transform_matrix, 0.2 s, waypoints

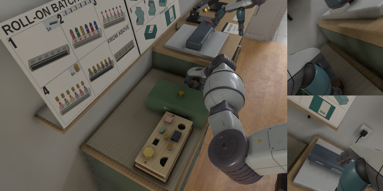R 631 -346 284, 4 0 -100, 100 -2 4, 119, tips 21 -14 152, 30 130 154, 6 130 155. L 653 -97 36, 4 0 -100, -99 10 -4, 5, tips 22 -40 154, 23 -77 155, 9 -54 93. Camera 357 695 783, 45 -55 -70, -79 -62 -2
right matrix: 0.015 0.999 0.036 0.631 1.000 -0.015 0.002 -0.346 0.002 0.036 -0.999 0.284; gripper: 0.119; thumb: 0.021 -0.014 0.152; index: 0.030 0.130 0.154; middle: 0.006 0.130 0.155
left matrix: -0.105 -0.994 0.037 0.653 -0.995 0.105 -0.002 -0.097 -0.002 -0.037 -0.999 0.036; gripper: 0.005; thumb: 0.022 -0.040 0.154; index: 0.023 -0.077 0.155; middle: 0.009 -0.054 0.093

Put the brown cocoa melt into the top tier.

right matrix: 0.016 1.000 0.026 0.631 1.000 -0.016 0.000 -0.346 0.001 0.026 -1.000 0.283
left matrix: -0.095 -0.995 0.038 0.653 -0.995 0.095 -0.003 -0.097 -0.001 -0.038 -0.999 0.035; gripper: 0.000; thumb: 0.022 -0.046 0.152; index: 0.024 -0.071 0.153; middle: 0.009 -0.054 0.090
